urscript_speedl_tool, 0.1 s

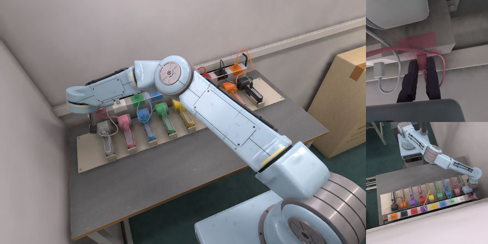R -392 543 602, -25 75 62, -93 0 -37, 15. Base. Camera 640, -6 73 68, 100 8 0

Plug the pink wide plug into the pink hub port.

speedl(in_tool([0.002, -0.001, -0.004, -0.02, 0.03, -0.01]), a=5)
rq_move(167)
set_base([0.000, 0.000, 0.00])
